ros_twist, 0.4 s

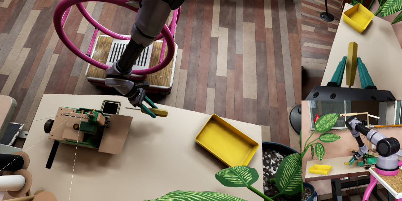R 353 -688 89, 64 -25 -73, -5 -96 28, 33. Camera 440 -978 964, -12 36 -92, 98 17 -6

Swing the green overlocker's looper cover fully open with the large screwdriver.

twist: {linear: {x: -0.094, y: 0.007, z: 0.056}, angular: {x: -0.58, y: -0.11, z: 0.34}}
gripper: {position: 0.000}
